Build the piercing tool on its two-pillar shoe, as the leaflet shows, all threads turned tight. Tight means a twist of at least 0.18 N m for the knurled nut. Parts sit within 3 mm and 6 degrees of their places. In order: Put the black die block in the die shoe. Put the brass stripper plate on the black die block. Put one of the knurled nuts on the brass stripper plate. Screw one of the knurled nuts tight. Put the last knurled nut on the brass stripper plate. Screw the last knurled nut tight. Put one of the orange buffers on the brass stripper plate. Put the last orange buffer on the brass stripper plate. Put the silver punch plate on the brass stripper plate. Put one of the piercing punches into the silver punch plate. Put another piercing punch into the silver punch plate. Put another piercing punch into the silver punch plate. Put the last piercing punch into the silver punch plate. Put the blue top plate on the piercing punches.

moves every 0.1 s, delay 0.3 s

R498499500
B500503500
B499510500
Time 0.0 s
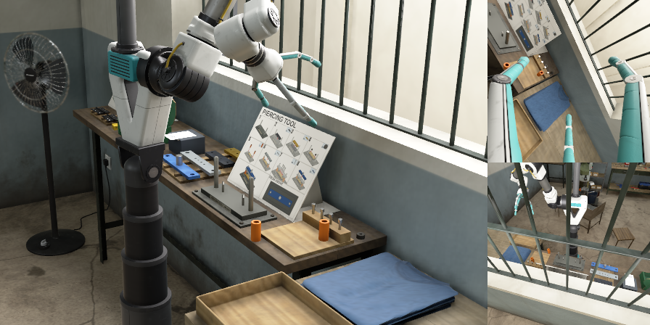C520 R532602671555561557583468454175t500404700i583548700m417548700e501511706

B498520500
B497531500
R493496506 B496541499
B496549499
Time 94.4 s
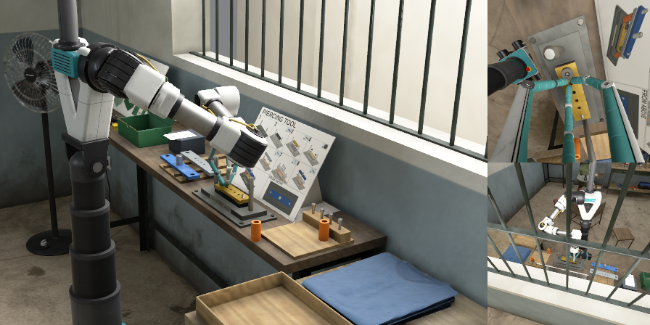C520 R485708790499600498596500471008t500491699i509505699m490505699e498645702

R498499501500500500500t500489503
hold
R498499501
hold
hold
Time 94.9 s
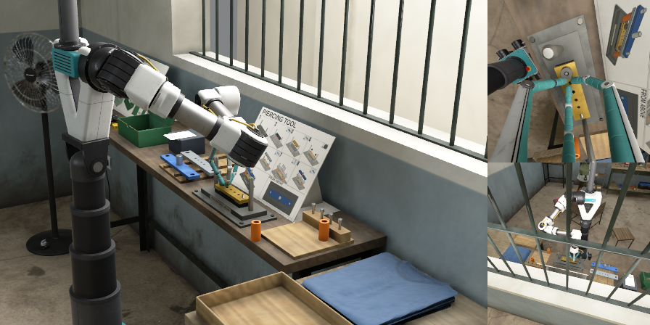C520 R485707790499600498596500471009t500489700i509505699m490505699e498645702

R498499500t500491502
hold
Rt500492501
Rt500494501
Rt500497500
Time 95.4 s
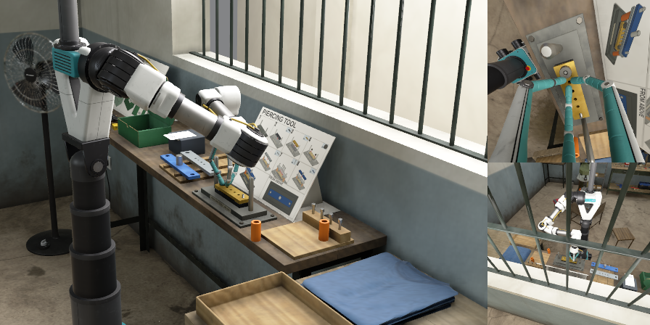C520 R486707789499600498596500471011t500486701i509505699m490505699e499645701

Rt500502499
Rt500503499
Rt500501499i503502500m497502500
Rt500495499i508505500m492505500
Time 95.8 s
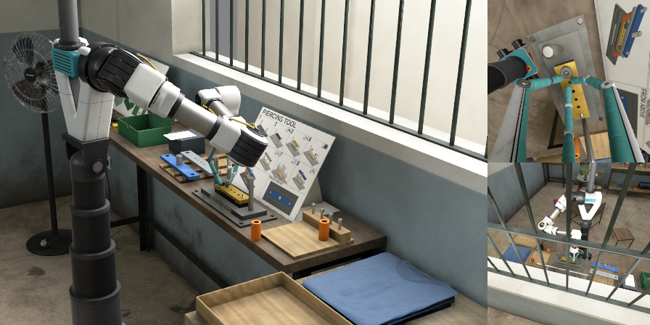C520 R485707790499600498596500471014t500481701i509505699m490505699e498645701

Rt500489499i512507500m488507500
Rt500489499
Rt500496499
Rt500503500
hold
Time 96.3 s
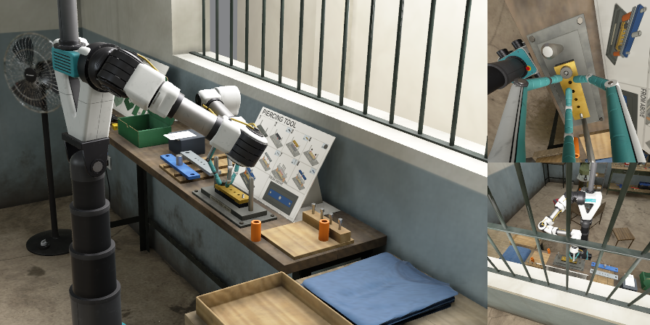C520 R485707790499600498596500471035t500473700i519511699m481511699e499645701

hold
Rt500501500
R495500506
R491501512
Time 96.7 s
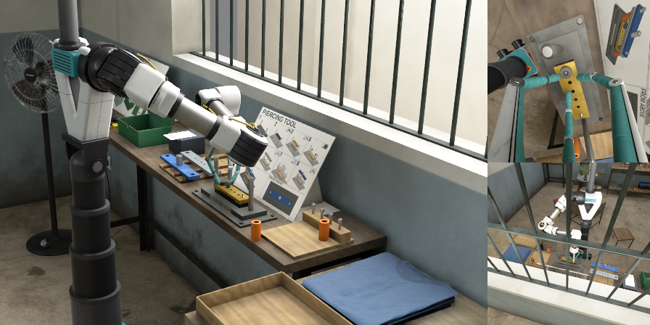C520 R485707790499600498596500471039t500474700i522513700m478513699e499645701

R490502516
R491501515500499499500
R493500510500488500500
R496499505500473500500
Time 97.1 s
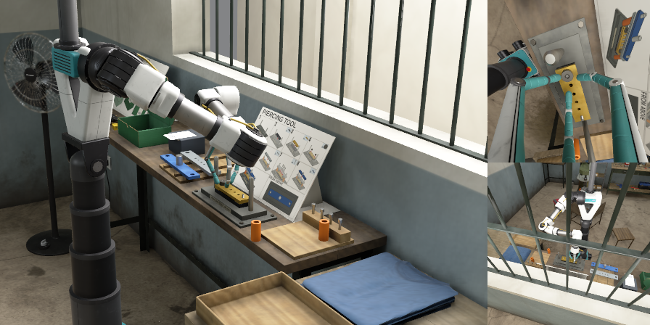C520 R484708793499600498596500471038t500474700i522513700m478513699e498646704

R498499502500460500500
R499499501501455500500
R498499500500453500500e508486498
R498499500500454500500
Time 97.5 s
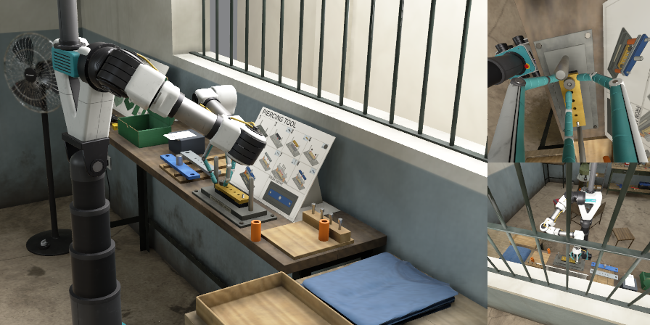C520 R482708795500600498600500495038t500474700i522513700m478513699e499645707

R499499500500465500500
R499499500
hold
hold
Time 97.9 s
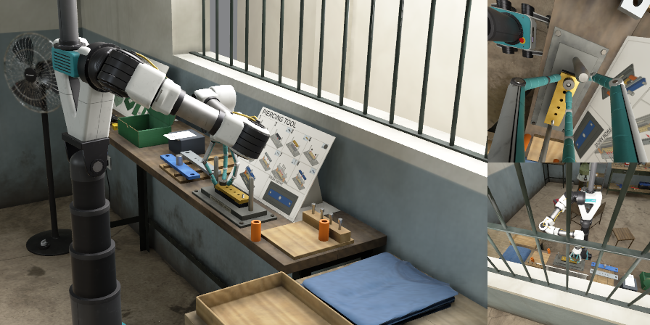C520 R482708795501600498589500546038t500474700i522513700m478513699e501641707

hold
Rt500502500i499499500m501499500
Rt500507500i494496500m506497500
Rt500512500i490494500m510494500
Rt500511500i490494500m510494500
Rt500505498i494497498m506496498
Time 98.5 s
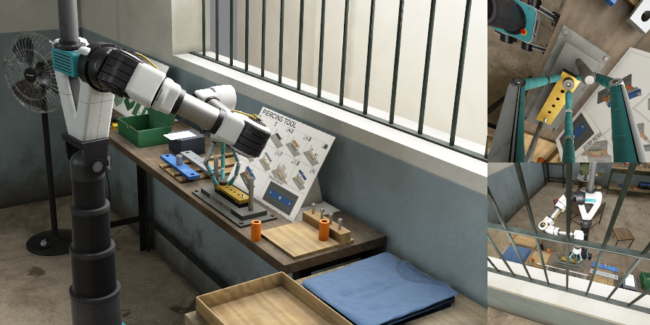C520 R482708795501600499586500551036t500476700i522512699m478512699e501640707

Rt500512495i485491493m517490493
Rt500520491i475485487m527485487
R498499500500505500500t500520492
R498498500500512500500m526485488
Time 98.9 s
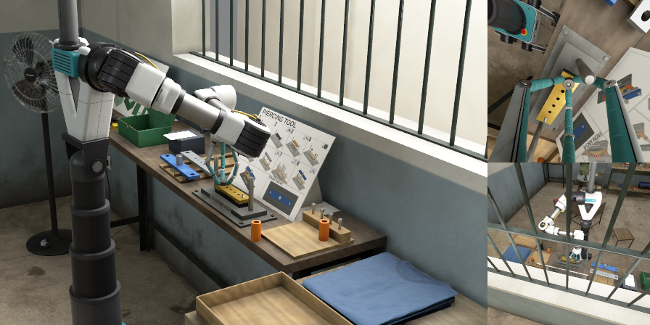C520 R482708795501600499586500551022t500483699i514508700m484509700e501640707

R499498500500517500500
R499498501500520500500
R499498501500519499500i475487489m524483488
R498498501500517499500t500520492i472488487m525481487
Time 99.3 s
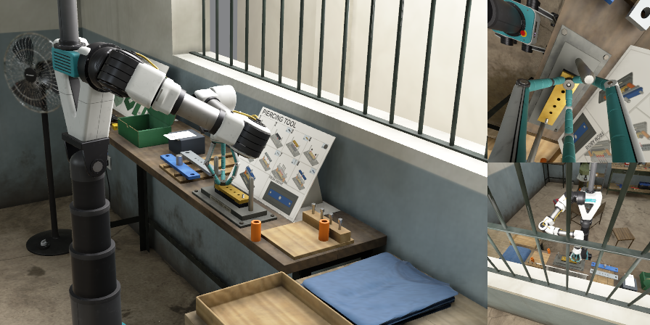C520 R482708795500600499590500544019t500485698i514507699m486510699e500641707

R498498501500516500500t500524491i467487485m527478485
R498498501500515500500t500527489i463486482m530474483e500501498
R499498501500515500500t500528489i461486481m531472482
R499498501500515500500m530470481
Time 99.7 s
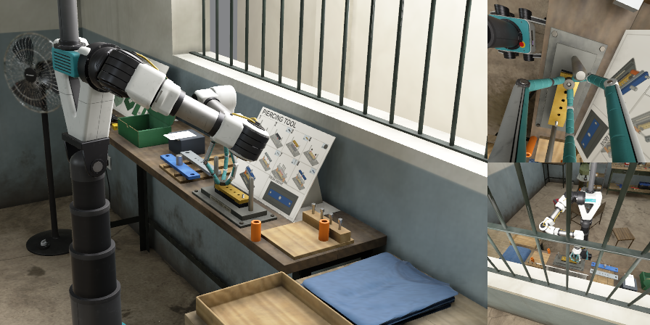C520 R482708795500600498597500524019t500485698i515505699m488512698e499643707

R499498500500513500500i462489482m530469481
R499498499500509500500t500524490i466493485m526470483
R498498499500507499500t500527489i462492483m529466481
R498498499500505499500i461493482m528465480
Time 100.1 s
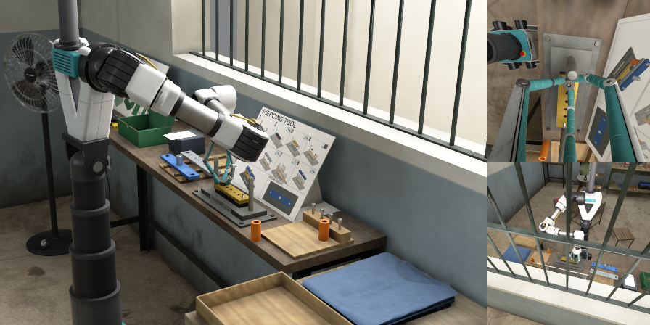C520 R482708795500600498600500506018t500485698i514503698m488513698e499644707

R498498499500505500500i461494483
R499498499500505500500i461495483m527463480
R499498499500505500500
R498498499500506500500i461497483m526461480
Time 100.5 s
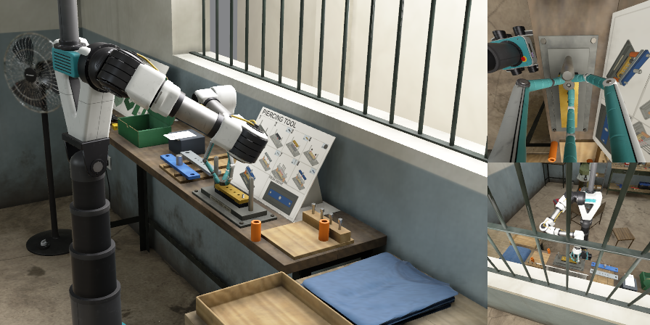C520 R482708796500600498600500498018t500486698i513502698m488513698e499644707

R498498499500506500500
R498498499500506500500i461499484m525460480
R498498499500505500500i461500483m525459479
R498498499500505500500t501527489i461501484m524458479
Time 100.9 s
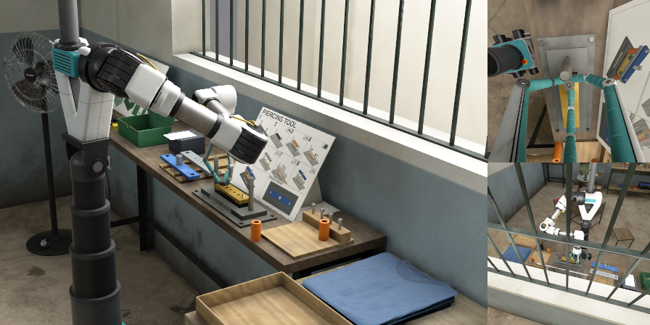C520 R482708796500600499600500493018t500485698i513502698m488514698e499645707

R498498499500506500500t501527489i461502484m524457479
R498498498500506500500t501528488i461503484m523456478
R498499500500498500500
Rt501527489i461504485
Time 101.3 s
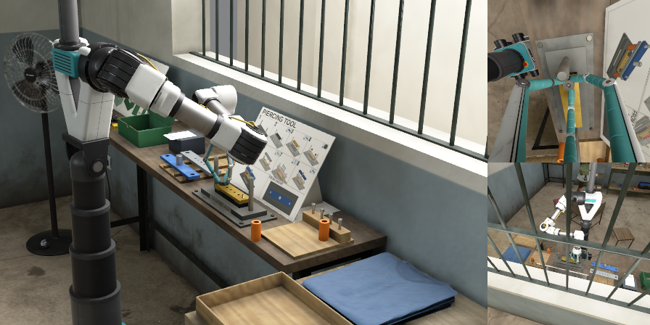C520 R482708796499600499599500487018t500486698i513502698m488514698e498645707

Rt501527489i460505484m523455479
hold
hold
Rt501513495i480500493m514476491
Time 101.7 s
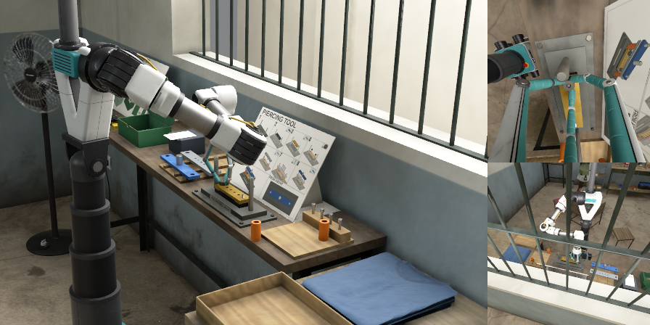C520 R482708796499600499599500489018t500486697i512503698m488515698e498645707

Rt500501500i500499500m501500500
Rt500499500i501500500m499501500
Rt500499500i501502500m498500500
R499499500t500498500i500502500m497499500
Rt500498500i501502500m497500500
Rt500492500i507507500m492500500
Rt500493501i509510501m493499501
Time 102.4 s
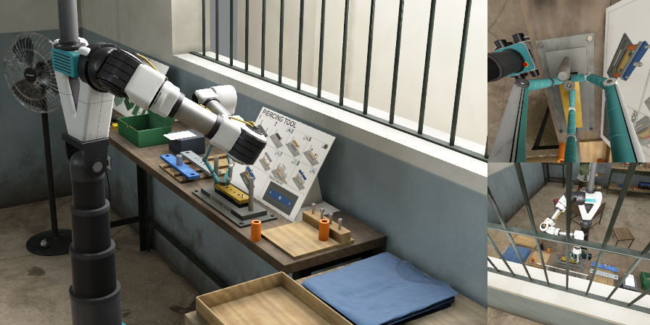C520 R482708796499600499599500488023t500483698i516504698m486516699e498645707

Rt500494501i506507501m495498500
Rm498498500
R499493500i499500500m499498500
R499483500
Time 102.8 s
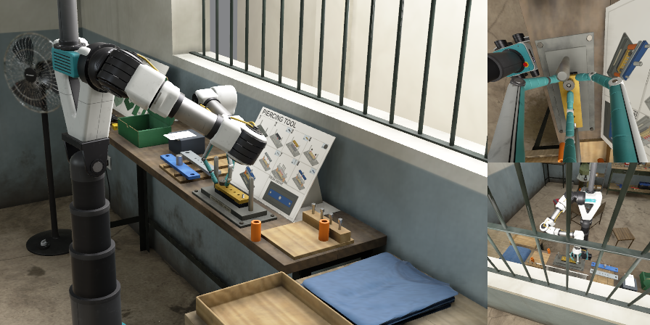C520 R482708796499600499599501488039t500475699i523513699m478515699e498645707

R503470498501499498500
R511461494504497496500
R520459488506493494500
R529463482508488492500
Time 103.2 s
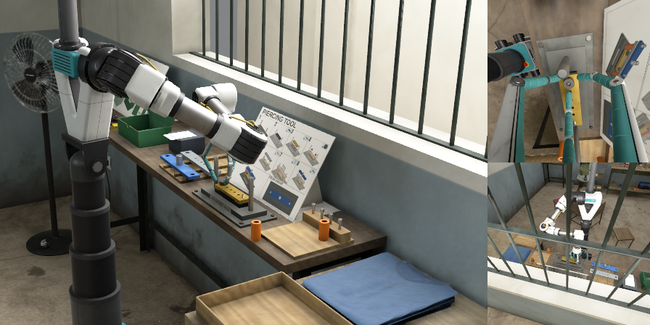C520 R483704795500600499599500488039t500475699i523513699m477513699e499644707

R533470477508484490500
R535477475507482489500
R535481473506481488500
R535485473504481487500e500476450
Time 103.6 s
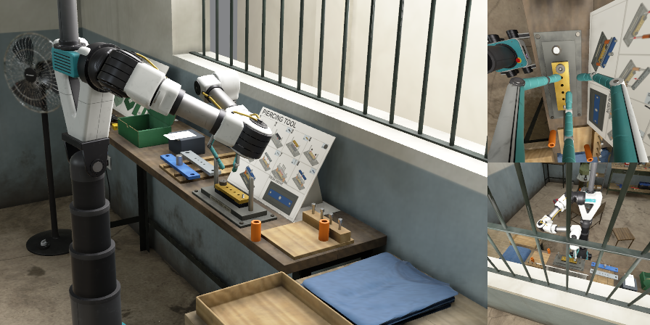C520 R492692791508599508600492500039t500475699i523513699m477513699e502637697

R535488472502481486500
R535490472501481486500
R535492472499481486500
R535494471498482485500
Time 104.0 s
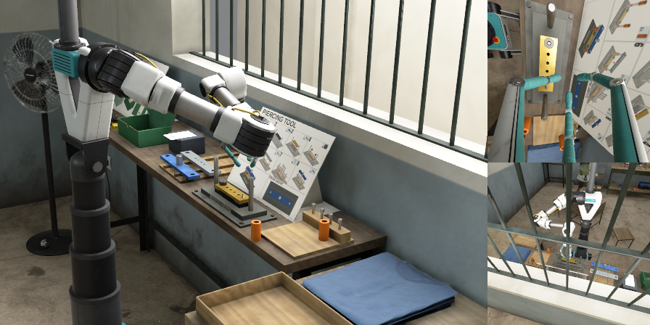C520 R505686782520597517595477521039t500475699i523513699m477513699e503630680

R535496471496482485500
R535498471495482485500
R536499471494482487500
R537500470492482488500
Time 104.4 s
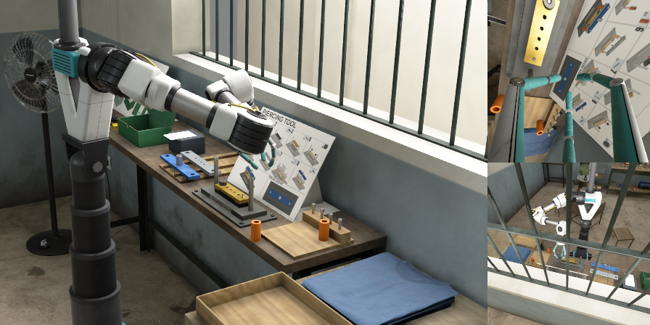C520 R519684772532593521583462541039t500475699i523513699m477513699e500623667

R537502470490482490500
R538504470488482491500
R538505471487482493500
R539506471487482494500
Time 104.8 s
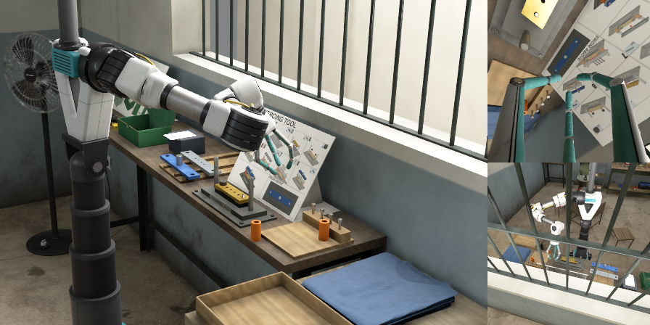C520 R532684762540589520566456561039t500475699i523513699m477513699e496618657

R538508472487482496500
R538510473487482498500
R537512475487481501500
R537513477487481504500e503495503
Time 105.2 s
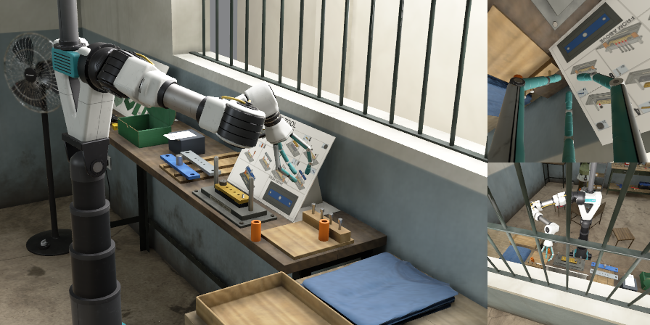C520 R546687752543589516548463580039t500475699i523513699m477513699e494614652

R536514479487482507500e506497508
R534516481488483509500e509499514
R532518483489483511500
R531519485490483512500
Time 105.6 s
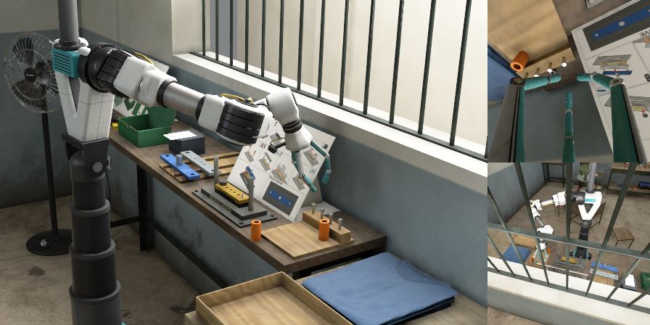C520 R559692743536593510530478593039t500475699i523513699m477513699e495613652

R529522488492484514500
R528526491493485516500
R524529495494487516500
R520534497495490515500
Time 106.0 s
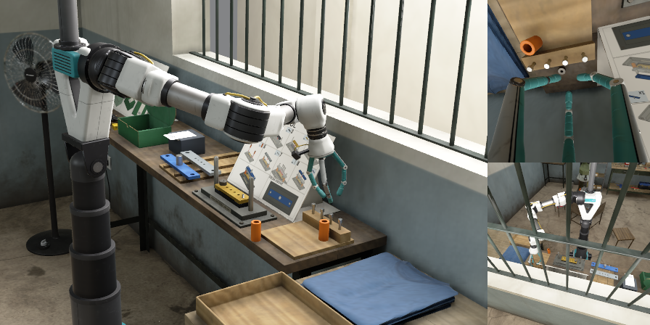C520 R569700737521598505513492599039t500475699i523513699m477513699e499614660

R514533500497494511500
R507530500
R502521500499499502500
R499511499
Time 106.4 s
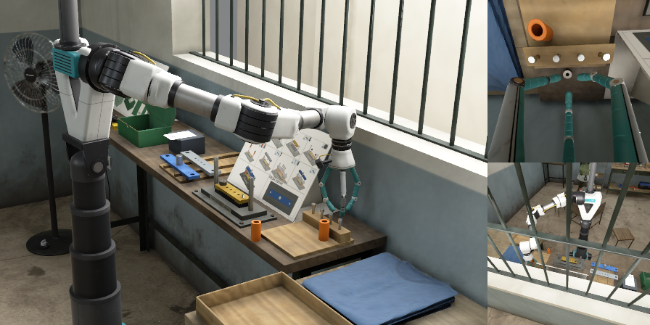C520 R576711735502600501501499600039t500475699i523513699m477513699e504620676

hold
hold
hold
hold
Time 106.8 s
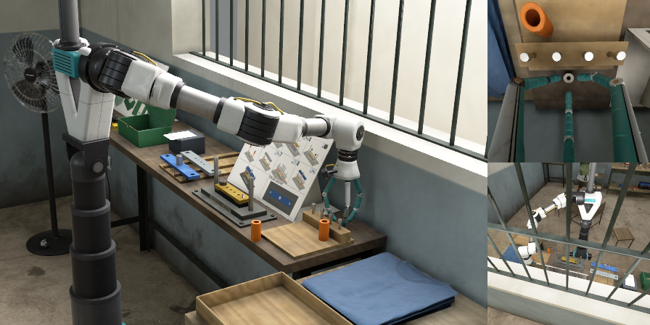C520 R576717735499600500500500600039t500475699i523513699m477513699e505622680

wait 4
R498498501
hold
hold
R497503501500499500500
R497509501
R497513501500498500500
R498513501
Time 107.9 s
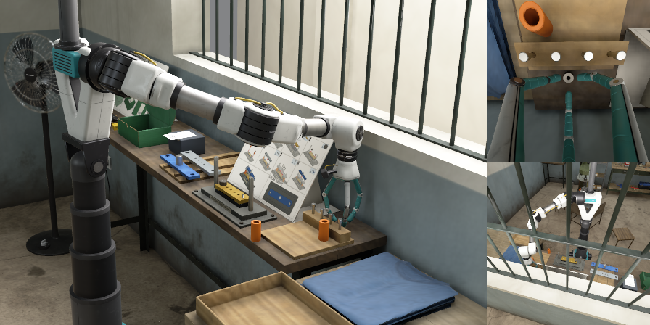C520 R576717735500600500500500600039t500475699i523513699m477513699e505622680

R498508501
R498503500
hold
hold
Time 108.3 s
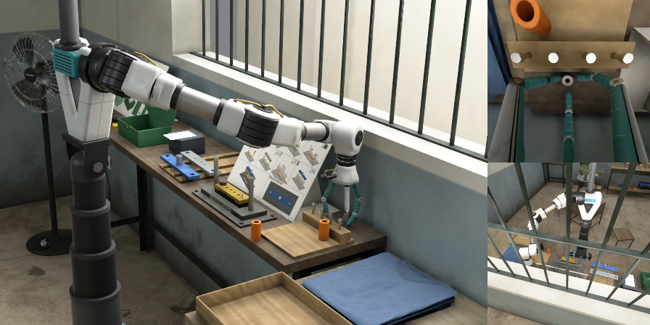C520 R576722736499600500498500600039t500475699i523513699m477513699e505624681

hold
Rt500504500i496498500m504497500
Rt500510500i491495500m509495500
Rt500510500i490495500m510494500
Rt500506500i495497500m505497500
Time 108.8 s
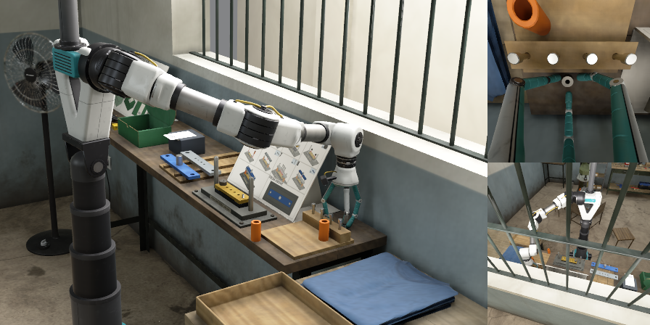C520 R576722736500600500498500600037t500475699i522512699m478513699e505625681

Rt500502499i495496498m503498498
Rt500507497i489491495m509495496
Rt500512495i484488492m514492493
Rt500509496i488491494m510496496
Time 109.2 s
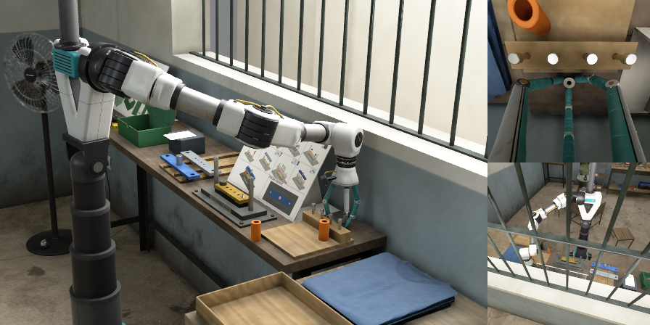C520 R576722736500600500498500600022t500482699i516511700m486508699e505625681

Rt500508497i489491495m508497497
hold
Ri489490496
hold
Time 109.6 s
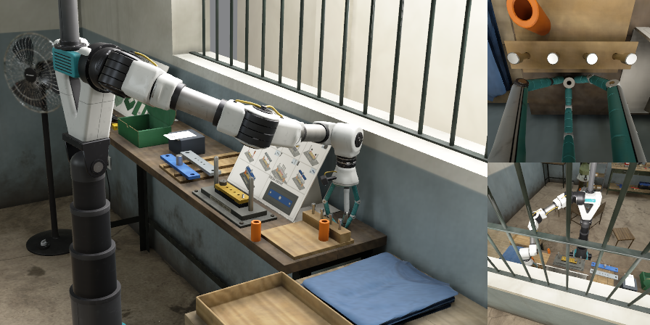C520 R576722736500600500498500600020t500483698i515510699m488507697e505625681

R498494500
R498486500
R495475501
R490465502
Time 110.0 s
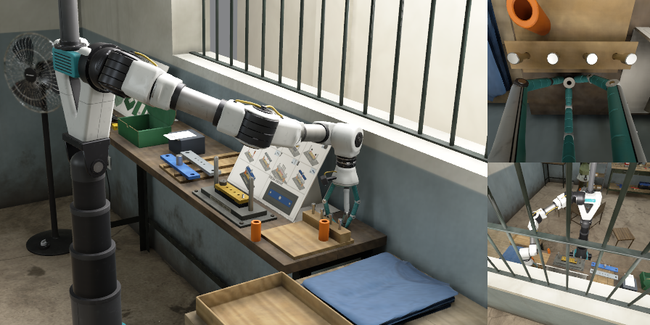C520 R576722736500600500498500600020t500483698i516510699m488507697e505624681

R481456505i488490495m507497498e500483483
R472450508e499480479
R463448513e498479478
R456450518
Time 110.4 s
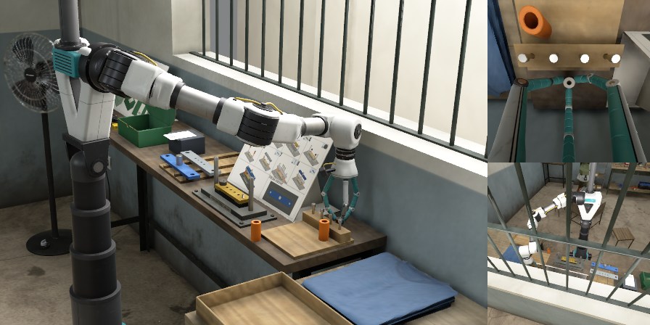C520 R574712736500600500498500600020t500483698i516510699m488507697e504621676

R451454522t500509497i486488494m509496497
R448459525t500511497i484486493m511495496
R445464526t500513496i482485492m513494495
R443469528
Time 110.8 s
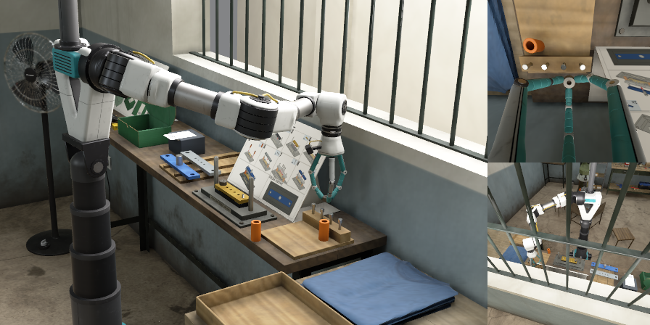C520 R561696742501600500498500600020t500483698i516509699m488507698e503614669

R441474529m512494496
R440478529m511494496
R439483530e503499507
R437489530e504501511
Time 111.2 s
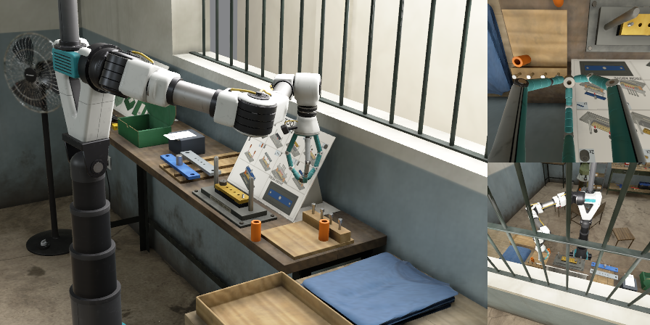C520 R542685751501600500498500600020t500483698i516509699m489507697e503612667

R436497529t500508498i487489495m505498499e504505513
R436504528e504510517
R439515524i487489494e503513516
R445526518m506497498
